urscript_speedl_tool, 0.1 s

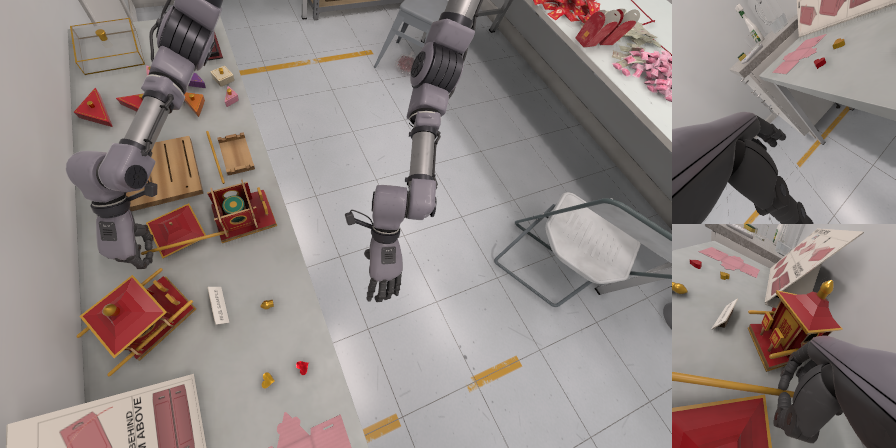R -368 725 242, 13 99 5, -3 5 -100, 0, tips 15 35 108, 21 51 109, 5 45 63, -12 43 55, -27 39 54. L 168 755 214, 0 100 0, -10 0 100, 96, tips 15 12 123, 26 -105 124, 5 -106 125, -16 -106 122, -40 -102 103. Base. Camera 1570, 9 90 42, 99 -10 0

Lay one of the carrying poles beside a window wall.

speedl(in_tool([0.093, -0.037, 0.014, -0.01, 0.04, 0.00]), a=5) # right
rq_move(255) # right
set_thumb([0.000, 0.000, 0.000]) # right
set_index([0.000, 0.000, 0.000]) # right
set_middle([0.000, 0.000, 0.000]) # right
set_ring([0.000, 0.000, 0.000]) # right
set_little([0.000, 0.000, 0.000]) # right
speedl(in_tool([0.000, 0.000, 0.000, 0.00, 0.00, 0.00]), a=5) # left
rq_move(0) # left
set_thumb([0.000, 0.000, 0.000]) # left
set_index([0.000, 0.000, 0.000]) # left
set_middle([0.000, 0.000, 0.000]) # left
set_ring([0.000, 0.000, 0.000]) # left
set_little([0.000, 0.000, 0.000]) # left
set_base([0.000, 0.000, 0.00])
